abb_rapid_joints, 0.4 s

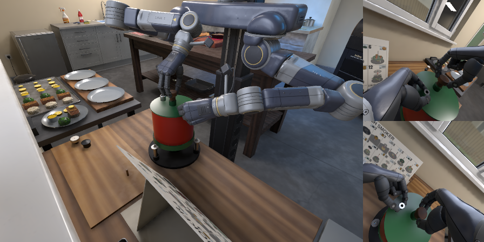R joints 5 109 -82 118 75 -100 107, 340 38 285, 0 0 -100, 100 7 0, 26, tips 15 26 124, 24 67 125, 6 67 125, -10 43 56, -22 42 51. L joints 93 71 -103 126 115 -37 17, 342 99 243, -23 -84 -50, -96 26 0, 5, tips 16 -31 124, 16 -57 126, 7 -45 63, -10 -43 56, -22 -42 51. Torso joints 594. Base. Camera 741 526 582, -56 -61 -56, -74 67 0
T_ROB_R: MoveAbsJ [5.2,109.2,-82.3,117.5,75.0,-99.6,107.2], vmax, fine, tool0;
T_ROB_R: g_MoveTo 26.3;
T_ROB_R: Set_thumb [14.6,26.2,124.4];
T_ROB_R: Set_index [24.0,67.5,125.4];
T_ROB_R: Set_middle [6.0,67.4,125.1];
T_ROB_R: Set_ring [-10.0,43.2,55.9];
T_ROB_R: Set_little [-21.8,41.7,50.9];
T_ROB_L: MoveAbsJ [92.9,71.2,-103.2,125.9,114.9,-37.4,17.0], vmax, fine, tool0;
T_ROB_L: g_MoveTo 5.2;
T_ROB_L: Set_thumb [16.3,-31.2,124.3];
T_ROB_L: Set_index [15.8,-57.3,125.5];
T_ROB_L: Set_middle [6.7,-45.4,62.9];
T_ROB_L: Set_ring [-10.3,-42.7,56.1];
T_ROB_L: Set_little [-21.8,-41.9,50.9];
Set_torso [593.7];
Set_base [0.0,0.0,0.0];

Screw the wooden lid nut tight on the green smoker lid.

T_ROB_R: MoveAbsJ [15.5,105.2,-78.4,122.1,71.9,-86.8,83.8], vmax, fine, tool0;
T_ROB_R: g_MoveTo 34.3;
T_ROB_R: Set_thumb [14.4,21.5,124.7];
T_ROB_R: Set_index [24.1,71.9,125.5];
T_ROB_R: Set_middle [5.9,71.8,125.2];
T_ROB_R: Set_ring [-10.2,43.5,55.7];
T_ROB_R: Set_little [-21.5,41.7,50.9];
T_ROB_L: MoveAbsJ [92.9,71.1,-103.6,125.8,114.5,-37.1,16.9], vmax, fine, tool0;
T_ROB_L: g_MoveTo 0.0;
T_ROB_L: Set_thumb [16.2,-46.1,119.5];
T_ROB_L: Set_index [17.8,-42.6,119.7];
T_ROB_L: Set_middle [6.7,-45.5,62.9];
T_ROB_L: Set_ring [-10.4,-42.9,56.0];
T_ROB_L: Set_little [-21.4,-41.9,50.7];
Set_torso [594.9];
Set_base [-0.2,0.0,0.0];
